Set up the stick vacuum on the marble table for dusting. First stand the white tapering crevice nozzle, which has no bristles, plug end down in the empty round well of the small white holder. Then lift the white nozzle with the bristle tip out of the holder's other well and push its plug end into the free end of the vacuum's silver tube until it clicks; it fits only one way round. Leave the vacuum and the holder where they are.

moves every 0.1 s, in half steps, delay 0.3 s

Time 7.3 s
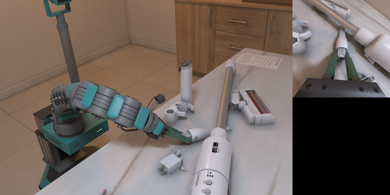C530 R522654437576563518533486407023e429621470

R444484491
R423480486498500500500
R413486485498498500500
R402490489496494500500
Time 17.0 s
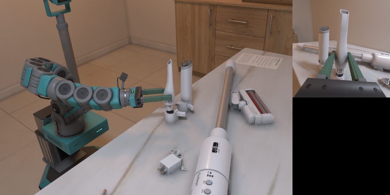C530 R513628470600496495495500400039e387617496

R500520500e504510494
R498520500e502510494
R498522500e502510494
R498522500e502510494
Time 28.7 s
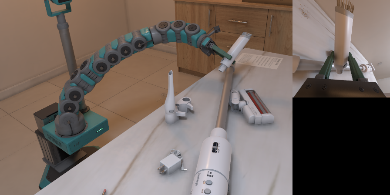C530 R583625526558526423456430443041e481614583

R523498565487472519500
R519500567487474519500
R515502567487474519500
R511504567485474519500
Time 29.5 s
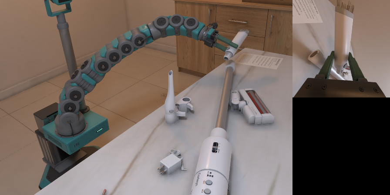C530 R594626555575535444504413451041e480612591

R499526558485476521500
R499534558485476521500
R499538554485476521500
R506546540487480517500
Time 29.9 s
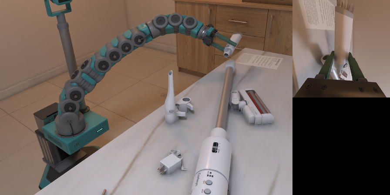C530 R595631569579541454526410465041e479612595

R515554525489484513500
R520550507494490508500
R518536495
R510518493
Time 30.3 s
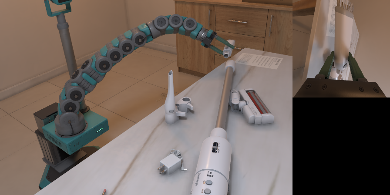C530 R596640581579548462545413481041e480615598

hold
hold
hold
hold
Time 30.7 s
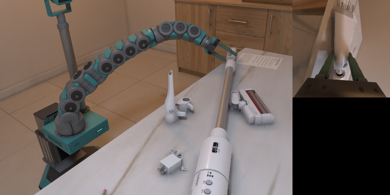C530 R600649581579550464549414486041e484620597

R498498496
R499498490
R499498486
R499498488500502498500
hold
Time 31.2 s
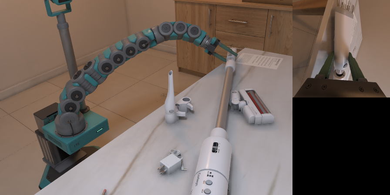C530 R600649581579550464549414486041e484620597

hold
R498496500
hold
hold
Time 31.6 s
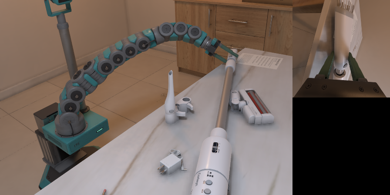C530 R600650578579550463548413485041e484620596

hold
R495496490500498500500
R493496482
R491496480
R491494482
R489494477
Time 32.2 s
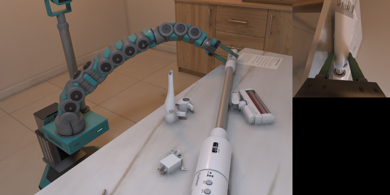C530 R600650577579550464548413486041e484619595

R489498477500500502500
R491500480
R493498482
hold
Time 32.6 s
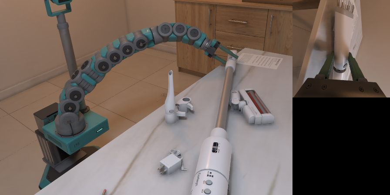C530 R598649572579550464548413486041e482616591

R496496492
hold
hold
R498496500
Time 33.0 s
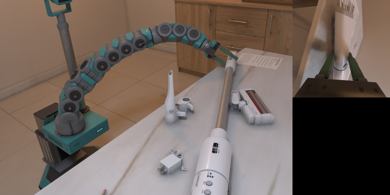C530 R598650570579550464549414486041e481615589

R500496504
R502496508
R501498510
R499498510
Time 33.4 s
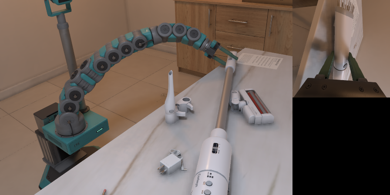C530 R598650570579550464549414486041e481615589

hold
R498498508
hold
hold
